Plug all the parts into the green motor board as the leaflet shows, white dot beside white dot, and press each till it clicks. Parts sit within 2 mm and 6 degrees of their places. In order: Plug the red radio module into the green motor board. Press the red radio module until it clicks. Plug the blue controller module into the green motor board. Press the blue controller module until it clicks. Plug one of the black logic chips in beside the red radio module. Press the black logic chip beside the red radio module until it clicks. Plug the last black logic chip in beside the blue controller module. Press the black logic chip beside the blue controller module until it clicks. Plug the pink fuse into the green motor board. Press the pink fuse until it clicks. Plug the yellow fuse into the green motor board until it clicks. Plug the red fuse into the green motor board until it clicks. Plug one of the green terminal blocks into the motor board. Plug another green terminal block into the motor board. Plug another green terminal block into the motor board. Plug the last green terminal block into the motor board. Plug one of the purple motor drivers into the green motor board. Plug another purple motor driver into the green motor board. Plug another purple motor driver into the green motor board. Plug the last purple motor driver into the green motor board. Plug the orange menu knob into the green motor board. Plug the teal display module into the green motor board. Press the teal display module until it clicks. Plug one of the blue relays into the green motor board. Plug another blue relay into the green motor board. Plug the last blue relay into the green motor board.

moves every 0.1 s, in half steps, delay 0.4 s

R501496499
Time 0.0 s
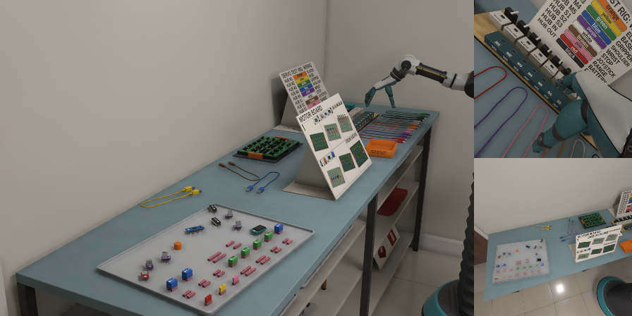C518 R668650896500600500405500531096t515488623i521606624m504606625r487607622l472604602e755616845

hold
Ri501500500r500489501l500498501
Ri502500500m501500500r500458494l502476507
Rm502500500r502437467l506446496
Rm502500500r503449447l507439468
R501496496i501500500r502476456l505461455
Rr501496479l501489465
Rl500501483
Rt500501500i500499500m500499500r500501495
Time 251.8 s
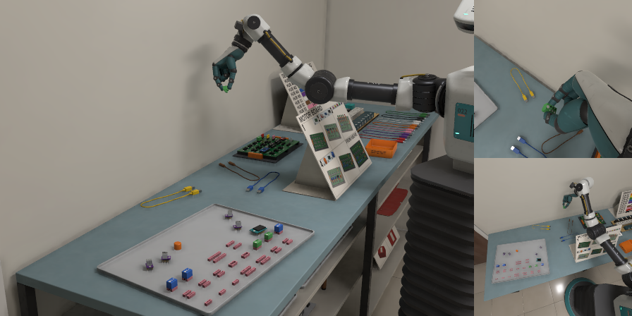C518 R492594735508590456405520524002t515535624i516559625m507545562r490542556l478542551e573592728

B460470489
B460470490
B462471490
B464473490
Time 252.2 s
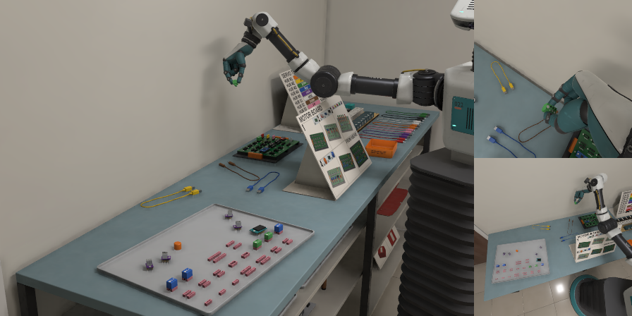C518 R501594762506590456406520527002t515535624i516559625m507545562r490542556l478542551e581592752

B465474491
B467476492
B470478492
B472479492
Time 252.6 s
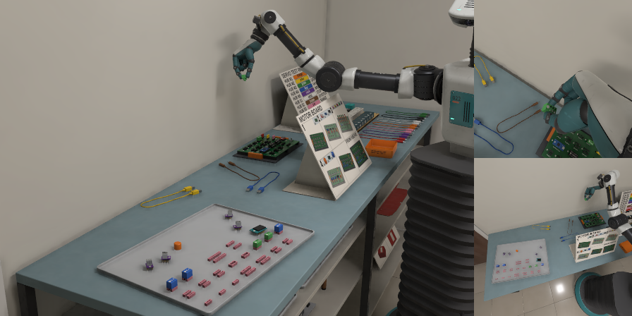C518 R509594788505590456407520530002t515535624i516559625m507545562r490542556l478542551e589592774

B475480493
B478483494
B481486495
B483488496
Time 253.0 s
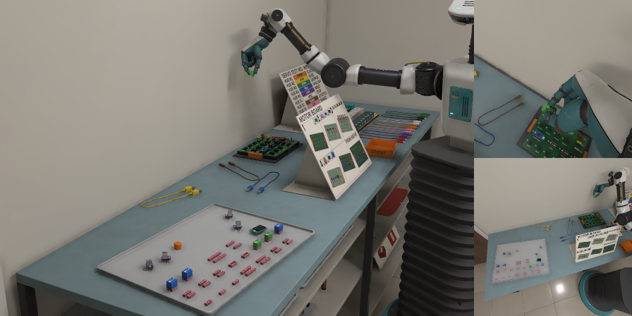C518 R518594810504590456407520532002t515535624i516559625m507545562r490542556l478542551e597592792

B487490497
B490492497
B494495498
B497498499
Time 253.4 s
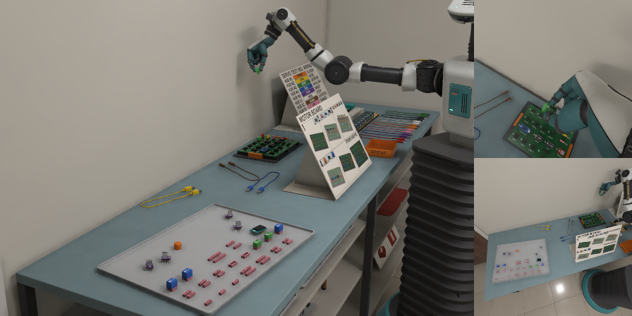C518 R523594823503590456408520534002t515535624i516559625m507545562r490542556l478542551e602592803

hold
hold
hold
hold
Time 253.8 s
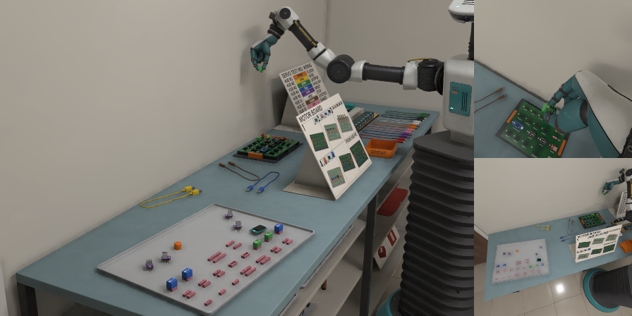C518 R525594827503590456408520534002t515535624i516559625m507545562r490542556l478542551e604592807

hold
R507524501507500498500
R507554501514500496500
R510584498522500493500
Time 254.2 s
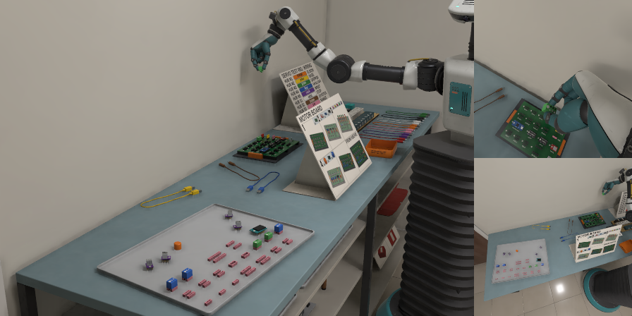C518 R525594827503590456408520534002t515535624i516559625m507545562r490542556l478542551e604592807

R513592495525500493500
R512600489532504494500
R509604484535506497500
R499612480535508500500
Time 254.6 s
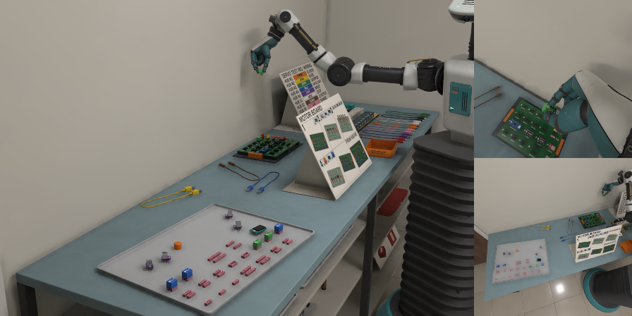C518 R526603827505593463409519536002t515535624i516559625m507545562r490542556l478542551e606601812

R489616482533510505500
R480616487526512510500
R476618491520510513500
R479614497513508512500
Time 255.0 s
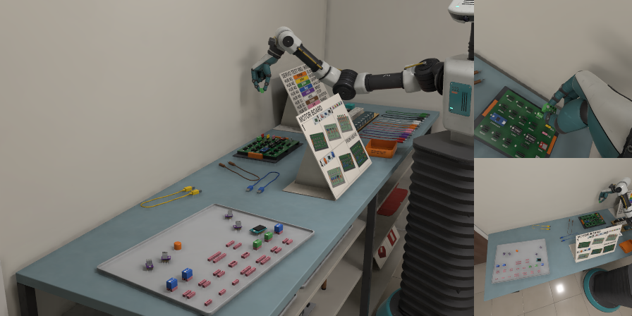C518 R527624826507598484410513542002t515535624i516559625m507545562r490542556l478542551e615615820

R484610499509504508500
R493590499504502504500
R499570499503502503500
R501544499
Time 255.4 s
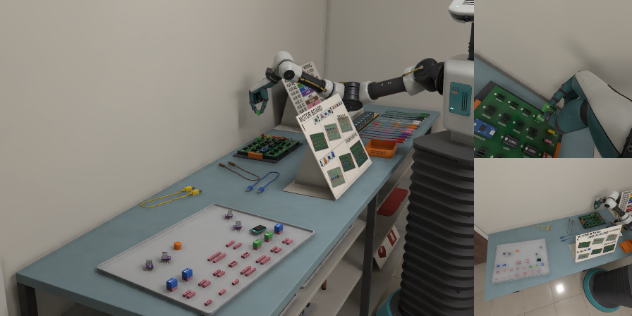C518 R522647825499600498413500549002t515535624i516559625m507545562r490542556l478542551e620627819

R503520500
hold
hold
hold
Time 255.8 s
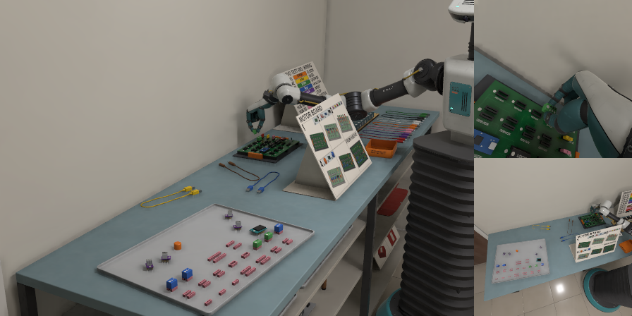C518 R520661825498600500414498550002t515535624i516559625m507545562r490542556l478542551e622634817

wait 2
R501494499
R501492499
R501494499
hold
R503496500
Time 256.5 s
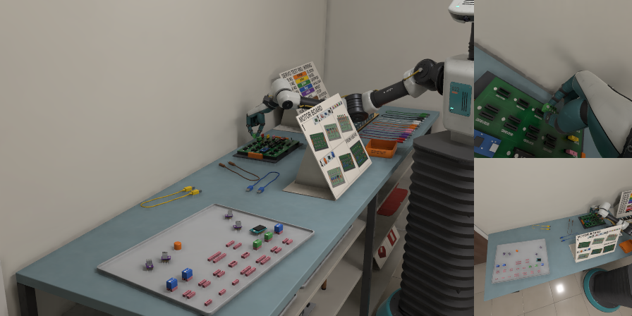C518 R520663825497600501414497551002t515535624i516559625m507545562r490542556l478542551e622634817

hold
R503498500
R503506500
R504514498
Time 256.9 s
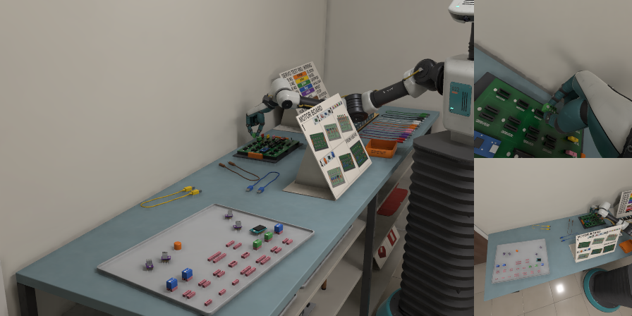C518 R520662825497600501414497551002t515535624i516559625m507545562r490542556l478542551e622634816

R504516498
R504514498499500501500
R503508500
R503504500
R503502500
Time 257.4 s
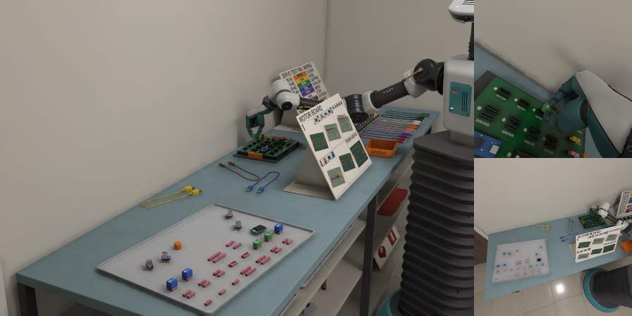C518 R520665825497600501414497551002t515535624i516559625m507545562r490542556l478542551e622635816

R504502498
R504502498
R503502500
R503500500
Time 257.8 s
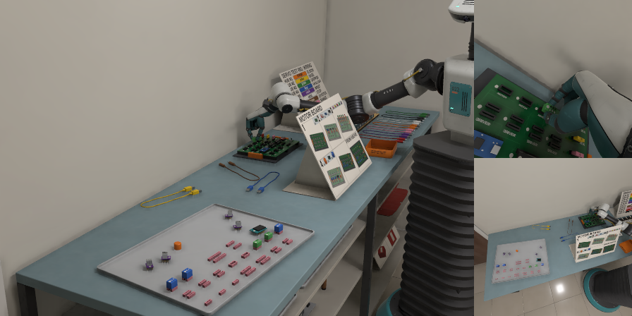C518 R520667825497600500414497551002t515535624i516559625m507545562r490542556l478542551e623636816

Rt502512496i502487495r500501500
hold
hold
R503498500
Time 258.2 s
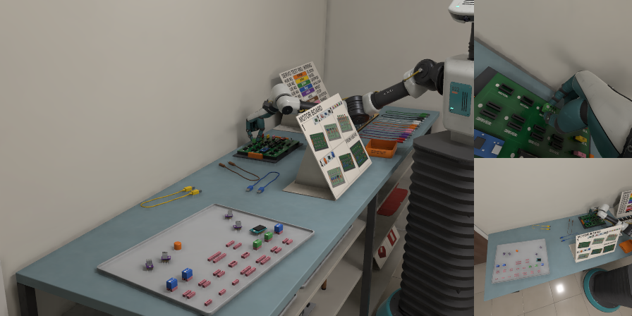C518 R520668825497600500414497551002t515535624i516559625m507545562r490542556l478542551e623636816

R503500500
R504502498
R504502498
R504504498
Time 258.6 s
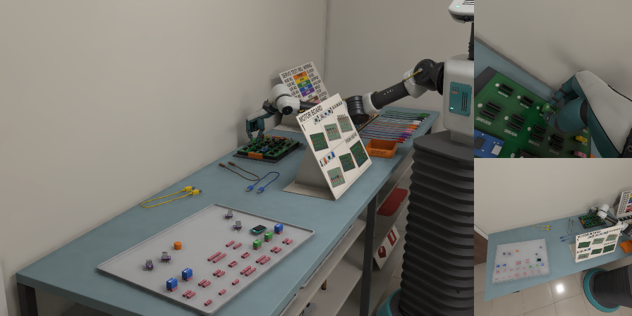C518 R520668825497600500414497551002t515535624i516559625m507545562r490543556l478542551e623636816

R503506500
hold
hold
hold
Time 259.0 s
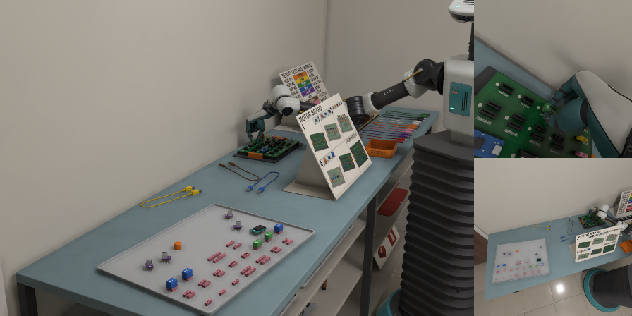C518 R520669825497600500414497551002t515535624i516559625m507545562r490543556l478542551e623636816

R504500498t501506498i501494498
R504498498t500501500i500500501
Rt500498500i500502500
Rt500498500
R503492500t500498500i500501499
R503484500
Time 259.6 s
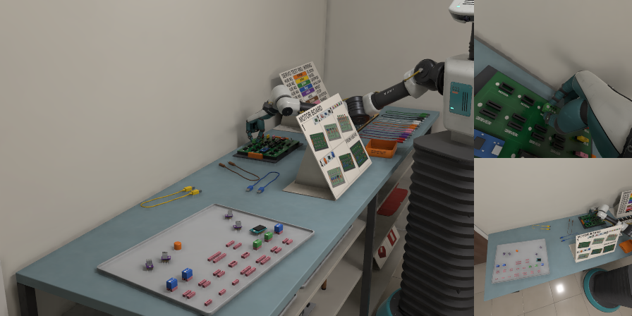C518 R520669825497600500414497550003t515535624i516560625m507545562r490543556l478542551e623636815

R503470500
R504460498t500499500m500499503r500499502l500499502
R504448498t500498500i500501500m500499504r500497504l501498503
R504434498i499502501m499499508r500498506l501498506
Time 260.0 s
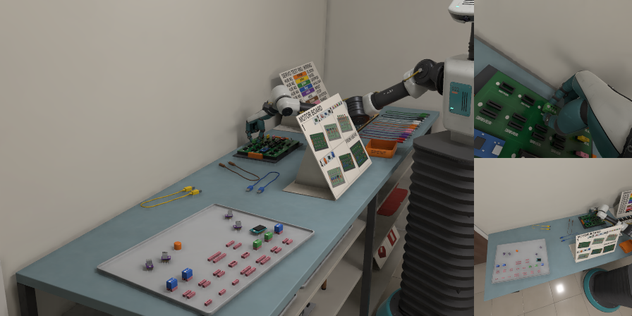C518 R520669825497600500414497551006t515532624i516561625m507545562r490543556l478542551e623636816

R506412500m499500505r500500504l500499503
R508392500497498500500r500500503l500500502
R513378501496496499500m500500502r500500502l500500502
R516372501493496499500m500500502r500500502
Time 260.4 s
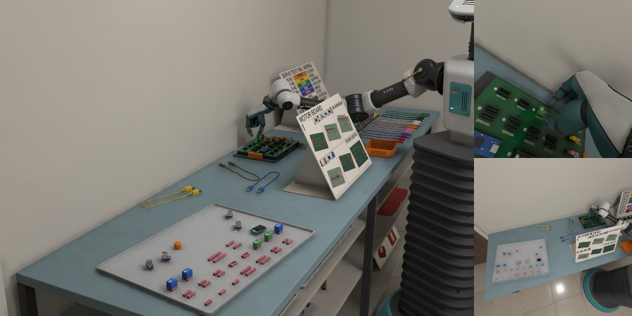C518 R520659825497600500414497551008t515531624i515563625m507543568r490540561l479540555e622633817

R519370503493494499500m500500502r500500502
R520372505489492501500m500500502r500500502l501500502
R522370509485490502500m500500502
R522372512479488502500m500500502r500500501
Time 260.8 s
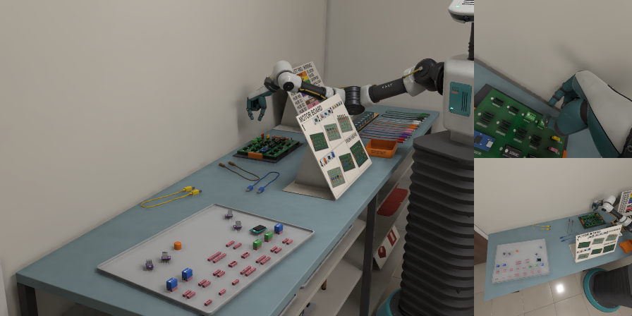C518 R521639825497600498413499549008t515530624i515564626m506543571r490541564l478540557e619624820

R519376515473486503500m500500502
R512382511468484506500
R499400499463486505500
R488420481463488502500
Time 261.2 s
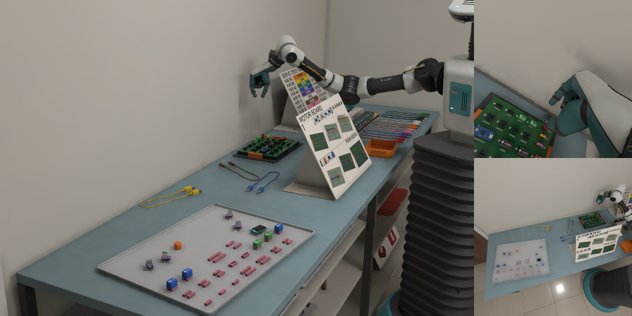C518 R525616826497599488410502544008t515530624i515564626m506543573r490541565l479540559e615614821

R482442457471488496500
R484458443481490491500
R491472451491494492500
hold
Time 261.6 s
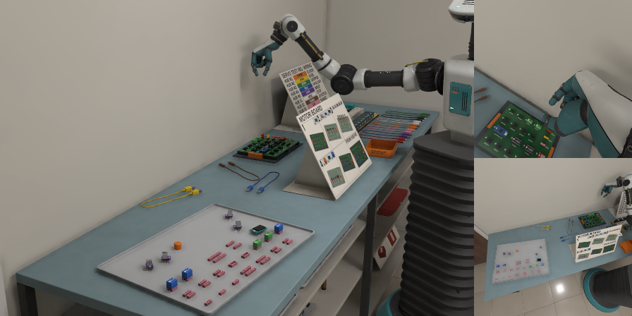C518 R524595825497593463406510533008t515530624i515564626m506543574r490541566l479540559e606601812

hold
hold
hold
hold
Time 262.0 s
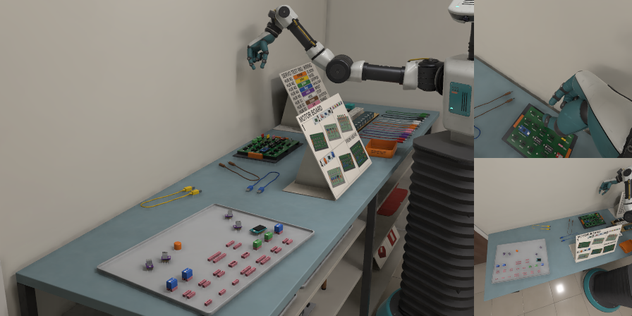C518 R522591817503590457405516528008t515530624i515564626m506543574r490541566l479540559e601591801

hold
R507498495
hold
hold
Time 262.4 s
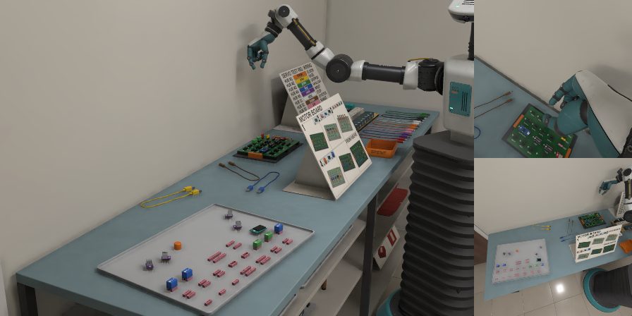C518 R522591818503590457406516529008t515530624i515564626m506543574r490541566l479540559e601591802

hold
hold
B501501501
B506505503
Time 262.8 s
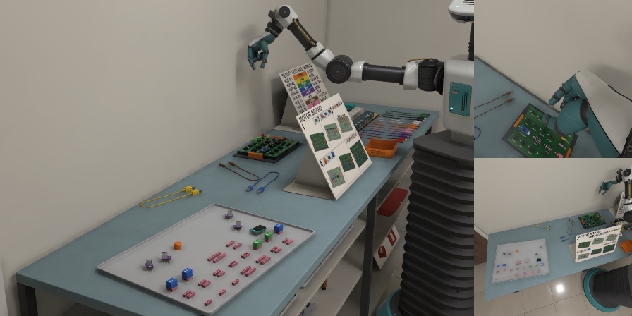C518 R522591817503590457406516529008t515530624i515564626m506543574r490541566l479540559e601592802

B513511506
B522517509
B528522513
B535528516
B540533519
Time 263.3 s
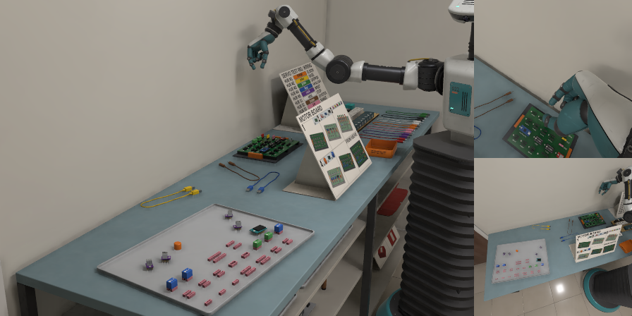C518 R521591816503590457405516528008t515530624i515564626m506543574r490541566l479540559e600592798

B544536521
B547539522
B548540523
B549540523
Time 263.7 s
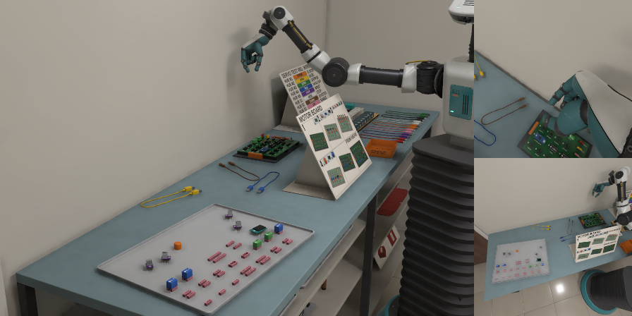C518 R512591792504590457404516524008t515530624i515564626m506543574r490541566l479540559e591592777

B548539523
B546538522
B543535520
B539532518
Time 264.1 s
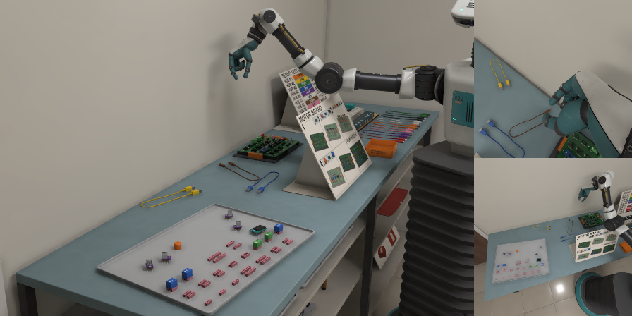C518 R501591755507590458403516518008t515530624i515564626m506543574r490541566l479540559e580592744

B534527516
B527522513
B520516509
B512510506
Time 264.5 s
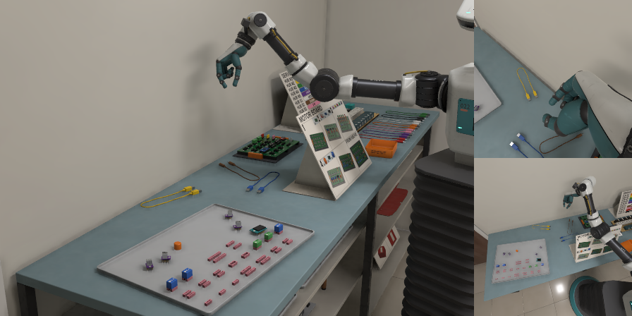C518 R492591719510591459402516512008t515530624i515564626m506543574r490541566l479540559e572592715

hold
hold
R506500497t500499501i500501500 B500500500
R499510472504504498500
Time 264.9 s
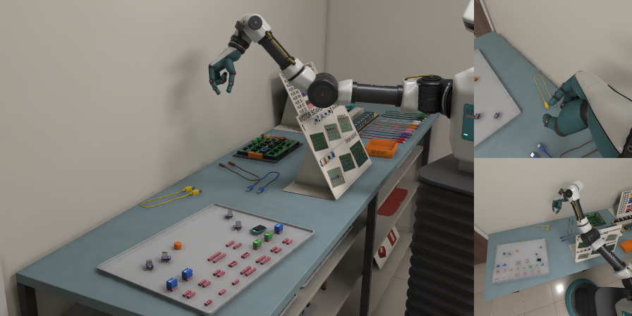C518 R488591698511591459402516509008t515530624i515564626m506543574r490541566l479540559e568592701

R494526441510508495500t500499500
R490542416515510492500
R491552408518514492500
R495558404518514492500
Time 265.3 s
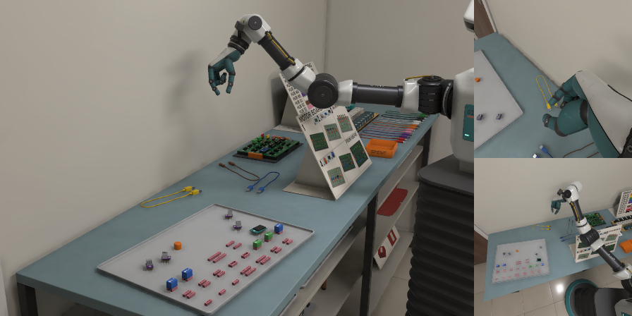C518 R488592699511590459402516509009t515530624i515564626m506543574r490541566l479540559e568593699

R502562402518516492500
R508564402518516495500
R512566400518516498500
R516568401517514499500
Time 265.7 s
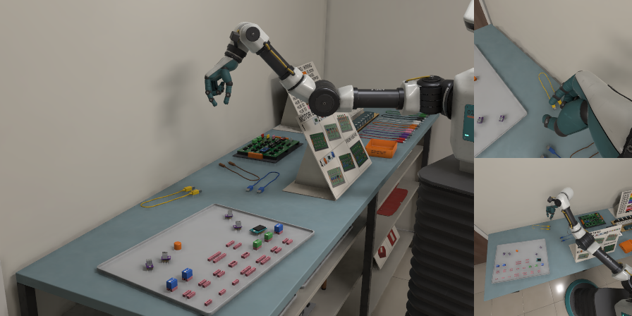C518 R485600683513593467404520518010t515529624i515565626m506543574r490541566l479540559e567599687

R522568404515514498500
R528568407515514498500
R532568408516514501500
R538568410514512502500
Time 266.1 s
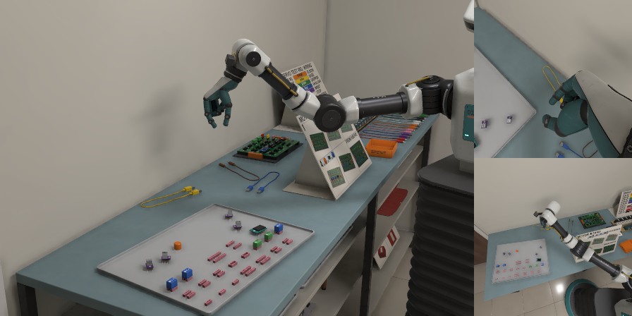C518 R486615663513597478407519531010t515529624i515565626m506543574r490541566l479540559e570608673

R545570411513512504500
R550570415513512504500
R553570418512512505500
R558568421510512507500
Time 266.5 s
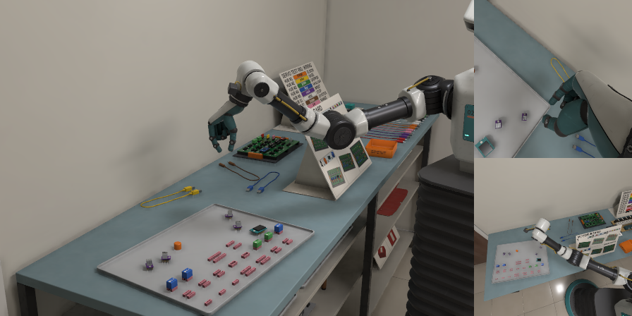C518 R490627648511598485410517540010t515529624i515565626m506543574r490541566l479540559e575618660

R561568423510512507500
R566568427510512507500
R569568430507510507500
R569568439506510508500
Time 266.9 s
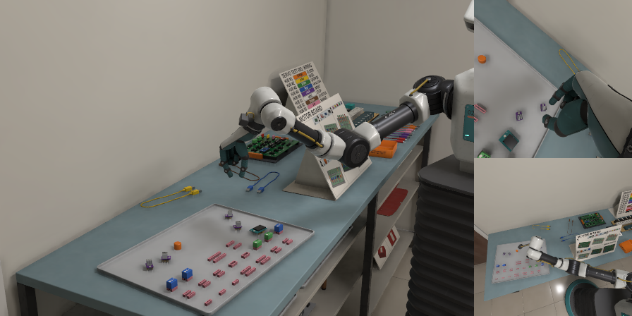C518 R500643630507600493414510549010t515529624i515565626m506543574r490541566l479540559e585629650

R560564449505508507500
R546556464504506504500
R530544479
R517524491
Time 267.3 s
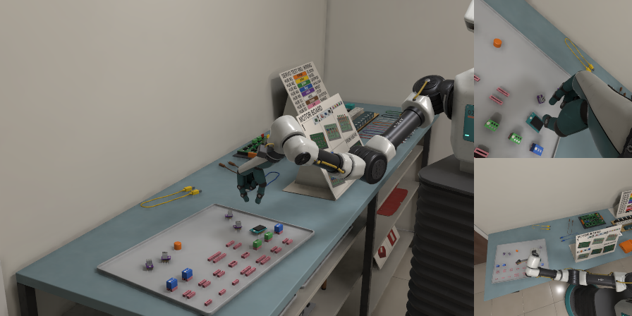C518 R511655618503600498417504555010t515529624i515565626m506543574r490541566l479540559e596638642

R506510497499500501500
R503498500
R503496500
hold
